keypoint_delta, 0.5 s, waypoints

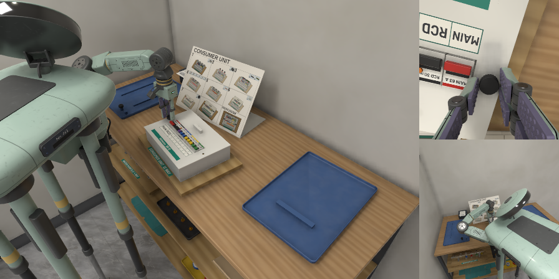R -196 709 1053, 0 100 0, -73 0 68, 26. Base. Camera 829, -2 63 78, 100 4 0

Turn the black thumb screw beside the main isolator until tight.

R500500500517500539485501461 B500500500
